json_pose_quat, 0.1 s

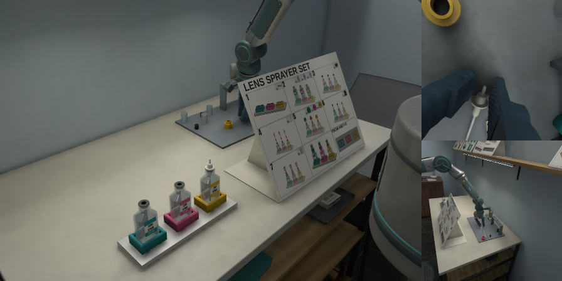R 708 -173 26, 19 -14 -97, 79 -56 24, 21. Base. Camera 3 714 532, 61 -63 -48, -72 -70 -1
{"arm": {"position": [0.708, -0.173, 0.026], "rotation": [0.108, 0.881, 0.458, 0.054], "gripper": 0.021}, "base": [0.000, 0.000, 0.000]}

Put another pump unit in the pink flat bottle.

{"arm": {"position": [0.707, -0.172, 0.019], "rotation": [0.109, 0.881, 0.458, 0.055]}}
